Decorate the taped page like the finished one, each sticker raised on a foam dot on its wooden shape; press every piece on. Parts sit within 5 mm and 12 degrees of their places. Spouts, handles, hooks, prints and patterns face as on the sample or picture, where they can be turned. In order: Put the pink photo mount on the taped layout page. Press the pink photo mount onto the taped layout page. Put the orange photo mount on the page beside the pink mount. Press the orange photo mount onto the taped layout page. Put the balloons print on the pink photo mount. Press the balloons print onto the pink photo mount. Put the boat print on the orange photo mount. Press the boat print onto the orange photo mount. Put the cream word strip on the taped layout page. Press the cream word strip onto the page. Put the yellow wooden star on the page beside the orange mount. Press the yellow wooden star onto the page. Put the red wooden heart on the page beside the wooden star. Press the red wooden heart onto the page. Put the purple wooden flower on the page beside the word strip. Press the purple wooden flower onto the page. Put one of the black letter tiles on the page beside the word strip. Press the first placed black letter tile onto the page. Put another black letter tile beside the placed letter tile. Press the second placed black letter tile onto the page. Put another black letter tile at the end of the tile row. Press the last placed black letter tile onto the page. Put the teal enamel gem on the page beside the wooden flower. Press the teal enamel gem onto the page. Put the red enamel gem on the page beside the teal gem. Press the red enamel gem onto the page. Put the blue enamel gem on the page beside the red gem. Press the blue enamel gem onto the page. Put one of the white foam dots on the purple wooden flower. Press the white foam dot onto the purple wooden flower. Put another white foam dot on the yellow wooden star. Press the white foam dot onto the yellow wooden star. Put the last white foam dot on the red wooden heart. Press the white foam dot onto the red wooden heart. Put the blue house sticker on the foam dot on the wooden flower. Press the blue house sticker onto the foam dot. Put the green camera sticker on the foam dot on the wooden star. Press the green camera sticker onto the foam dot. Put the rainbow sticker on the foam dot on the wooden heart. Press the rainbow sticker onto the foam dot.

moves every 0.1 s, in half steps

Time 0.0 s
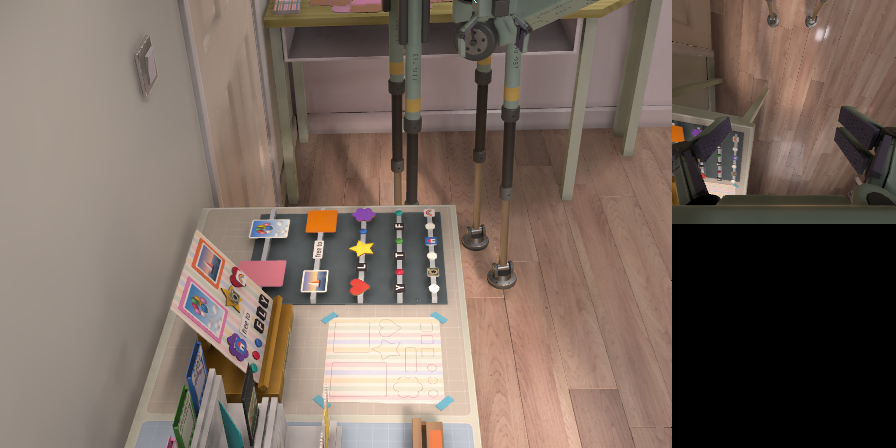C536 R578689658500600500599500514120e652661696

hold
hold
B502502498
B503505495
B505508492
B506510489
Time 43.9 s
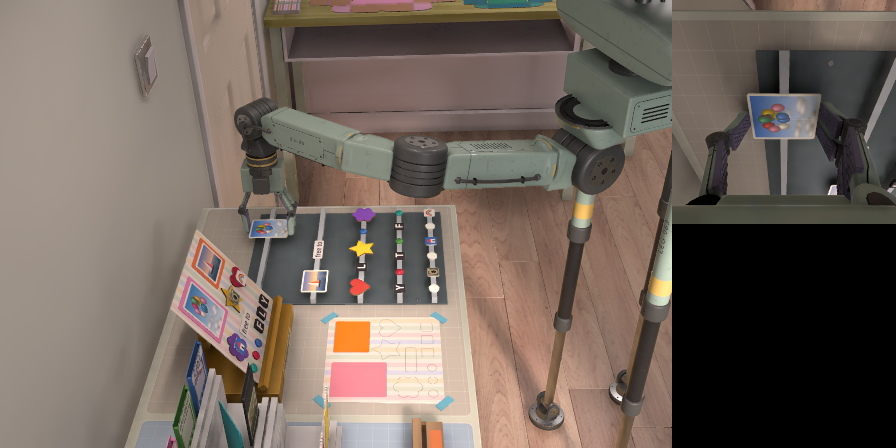C536 R453750592499600491600500494081e528688546

R499504497525500498497
R498504495531500499496
R497502496529500498490
R498500499518500500505
R499500502507500499506
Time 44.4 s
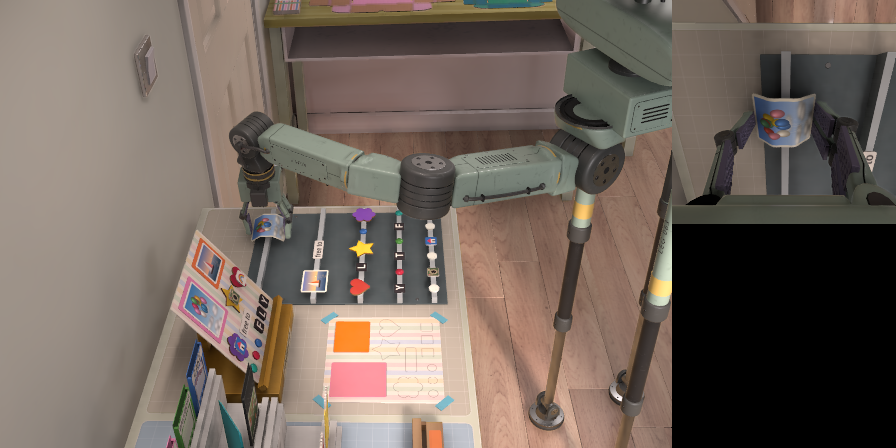C536 R453751591501599513600500494071e531693537

hold
R500500500500500500500
hold
hold
R500490500491500500500
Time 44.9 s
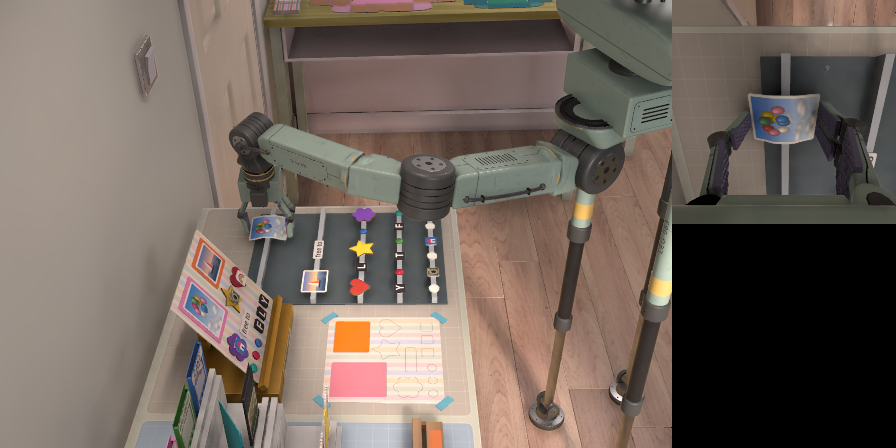C536 R453751591501599514600500494080e531694537

R500480500484500501500
R501474503481500502500
R499474502482500500500
R499482502489500499500
R500494500496500500500
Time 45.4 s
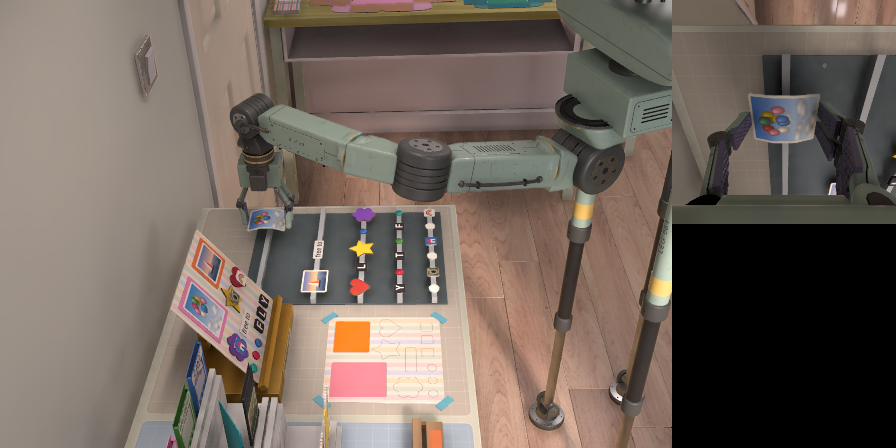C536 R453745592500600501600500493080e529688543

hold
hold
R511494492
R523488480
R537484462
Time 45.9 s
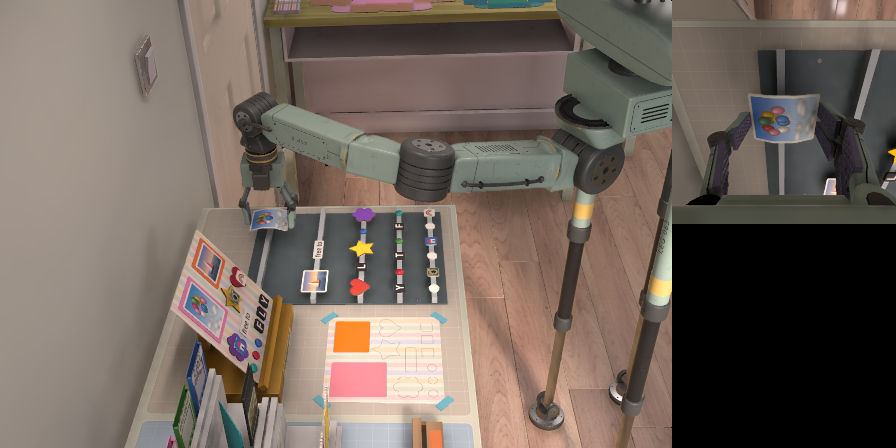C536 R455744590499600500600501494080e531686540

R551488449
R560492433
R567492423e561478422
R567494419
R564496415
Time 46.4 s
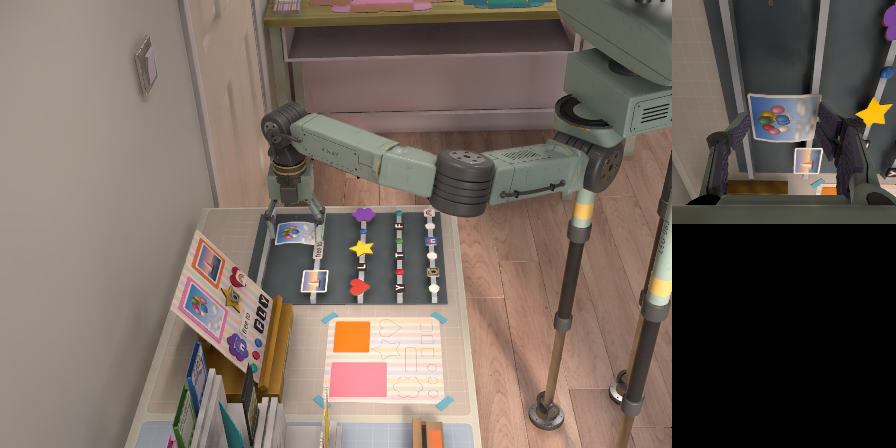C536 R471741572499600500600501494081e546682520

R558496413
R557496407
R552498407
R548500406
R531500439
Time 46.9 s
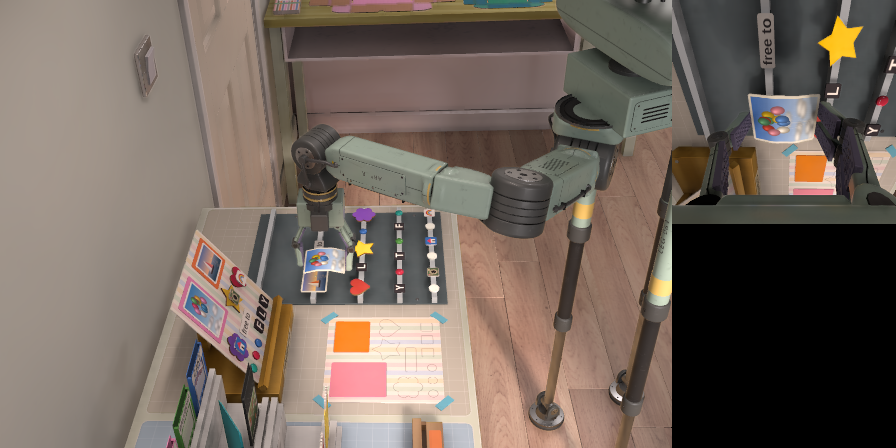C536 R485741547499600500600501493080e565681504

R511500476
hold
R500500500500500500500
hold
hold
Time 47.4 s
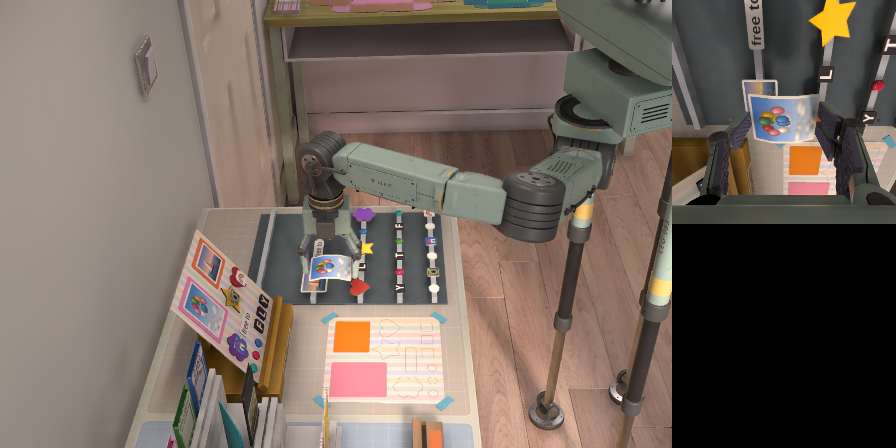C536 R487741544499600501600501493080e568681502

hold
R502500486
R506498468498500499500
R510498445
R515498430
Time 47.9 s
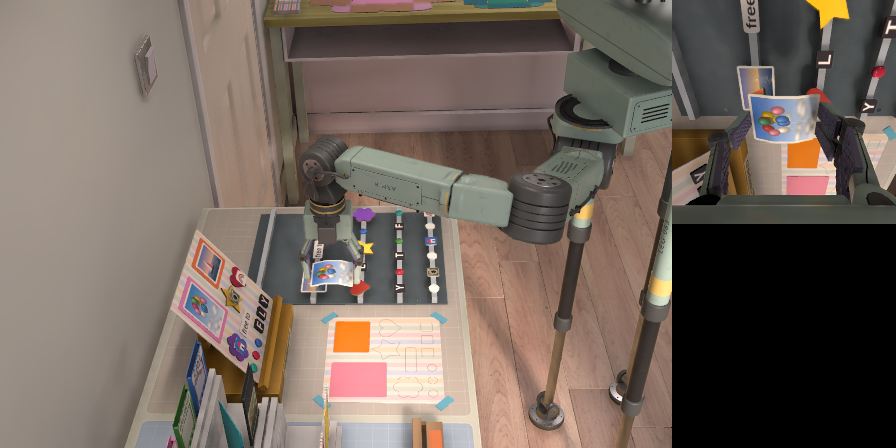C536 R488740538500600500600500493080e571681501

R517500415
R519500407
R519502403
R521504399
R521506399
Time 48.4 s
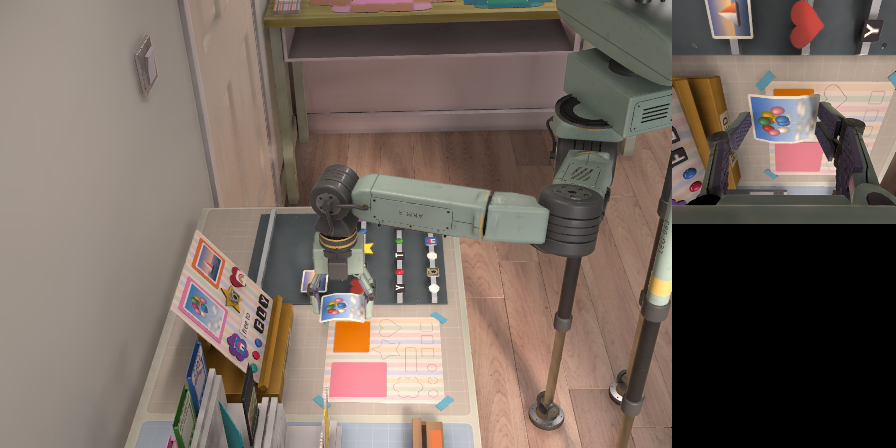C536 R493741513500600500600500493080e581684495

R519508403
R518514409
R517520417
R514528432
R509534451
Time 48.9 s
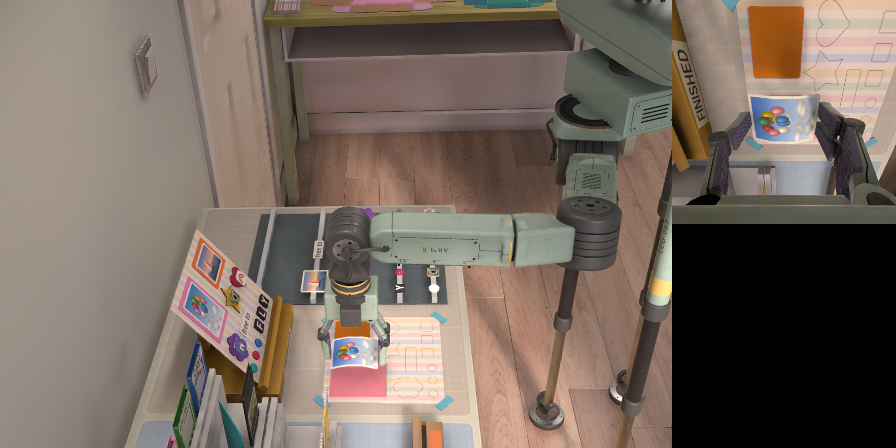C536 R497745490500600500600500493080e588688492

R506534474
R501528489
R499520497
R500516500
R502512501
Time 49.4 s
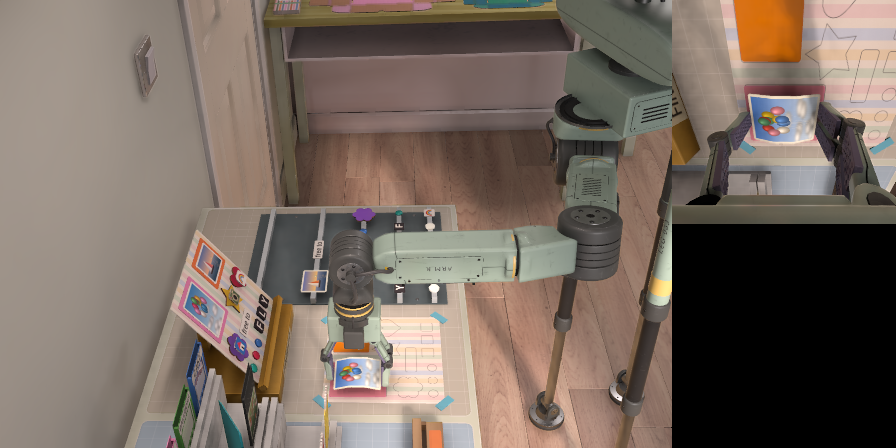C536 R498752486500600500600500493080e588691491

R500508500
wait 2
R500500500
hold
R500500500500500500508
hold
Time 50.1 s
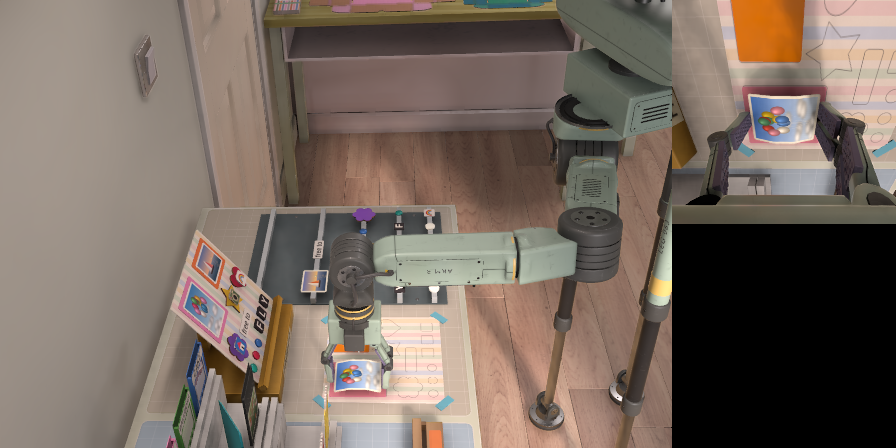C536 R498753486500600500600500493080e588692491

hold
hold
R500498500
R500490500
R500480500500500500460
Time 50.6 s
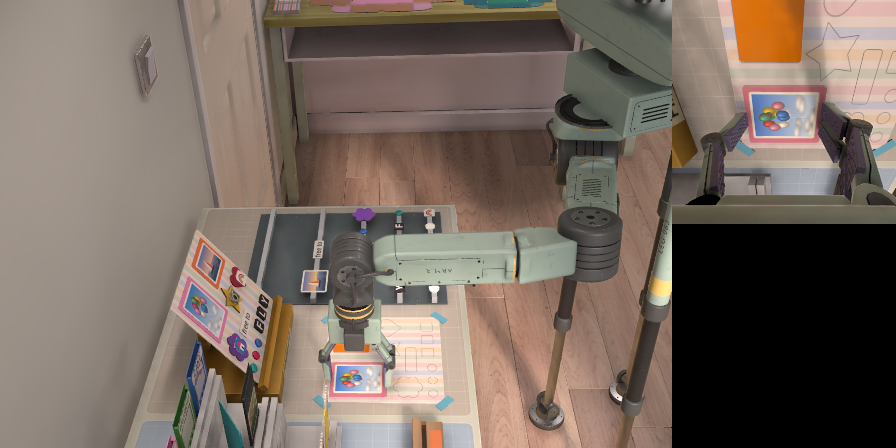C536 R498752486500600500600500493088e588691491

R500484500500500500460
R500494500500500500460
R500500500501500498460
R500500500500500500460
R500500500500500500460
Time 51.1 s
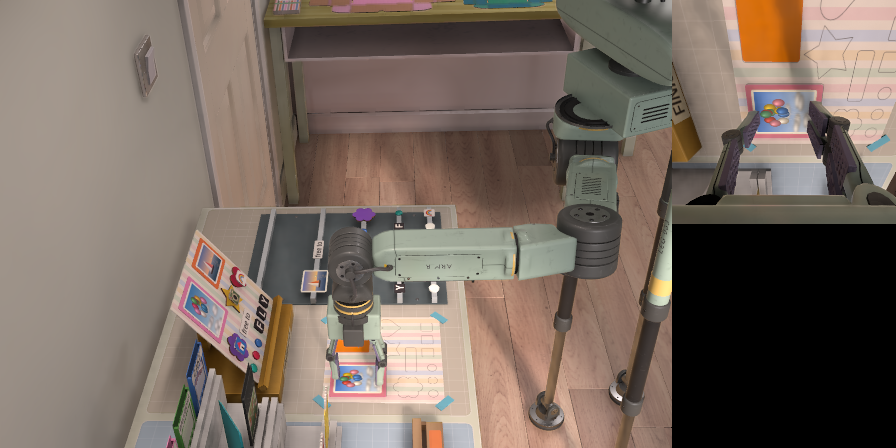C536 R498750486500600500600500493056e588691491

R502500501500500500463
hold
R500500500
hold
hold
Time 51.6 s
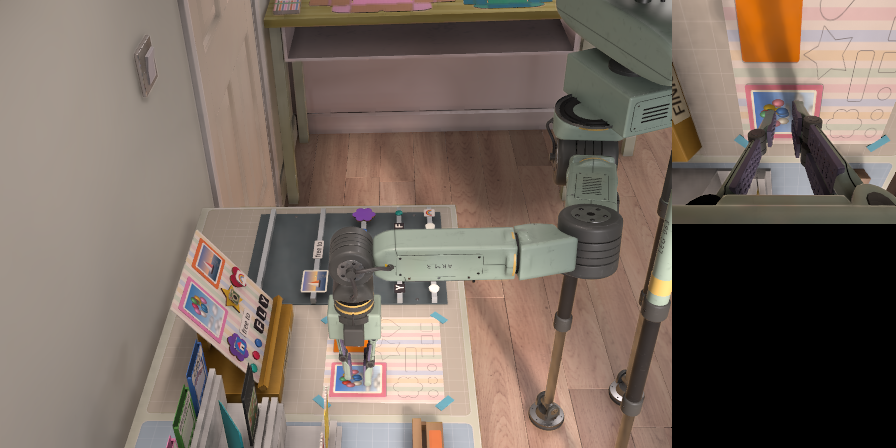C536 R498750486500600500600500493019e588691491

hold
hold
R500504500
R500510500
R500516500
R500518500
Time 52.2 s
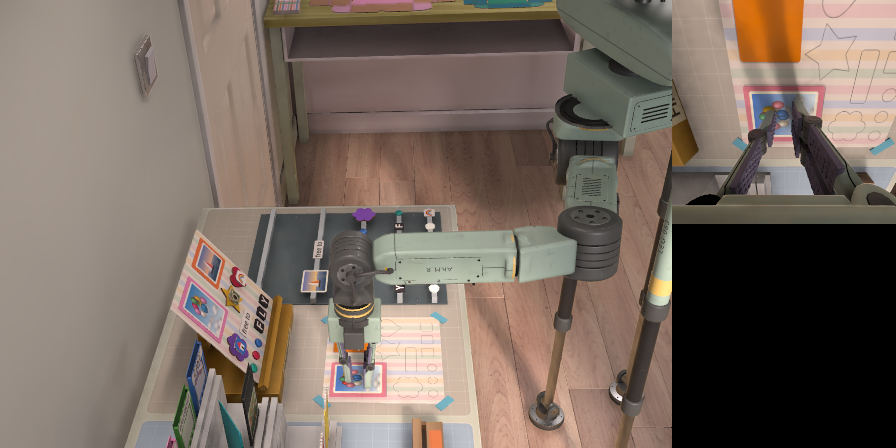C536 R498752486500600500600500493019e588691491

hold
R500512500
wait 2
R500502500
R500492500
R498480504
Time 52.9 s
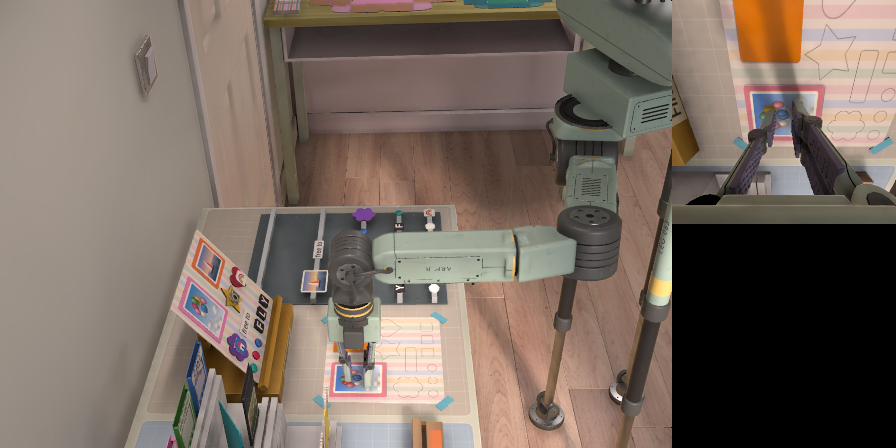C536 R498751486500600500600500493019e588691491

R500468509500500500540
R498462528500500500540
R496460551500500500540
R491466580500500500538
R488478601
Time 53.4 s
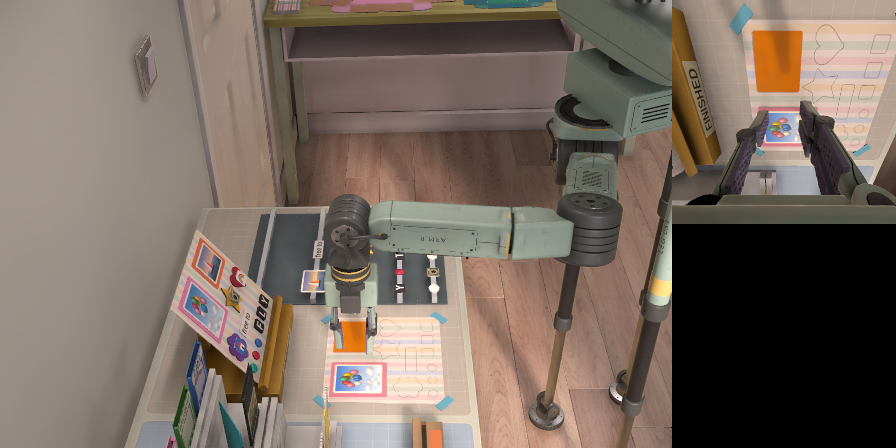C536 R497742500500600500600500493043e587686493

R482490611
R475496610
R468500606
R462502606
R456504599
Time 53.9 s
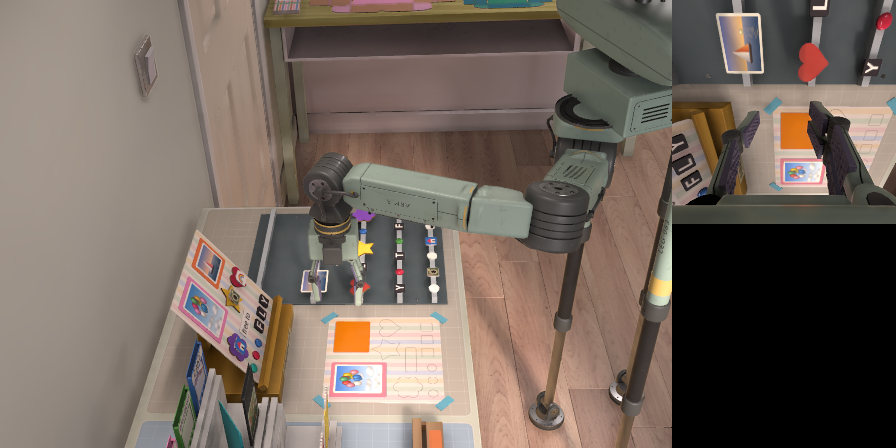C536 R489741529500600500600500493061e576683498

R454504593
R457508579
R461510564
R470516546
R480516528
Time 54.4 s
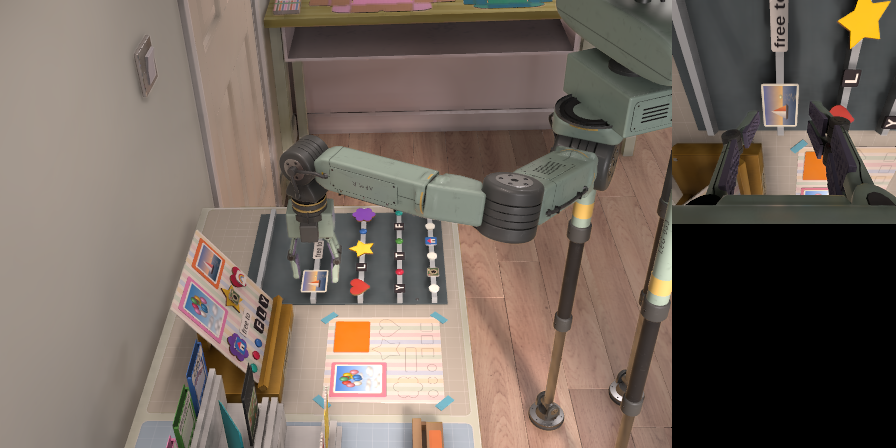C536 R479744546500600500600500494061e561684506

R491512514
hold
R500500500
hold
R500502500
R500512500490500502500
